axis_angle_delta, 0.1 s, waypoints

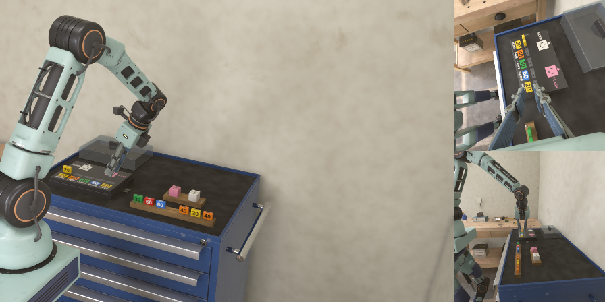R 488 37 1057, 1 45 -89, 100 0 1, 23. Base. Camera -683 -659 1700, 89 25 -39, 31 -95 9

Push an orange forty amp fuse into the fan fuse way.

position: -0.7 -10.7 0.0; rotation: -0.95 -0.08 -0.31 0.6
base: 0.0 0.0 0.0
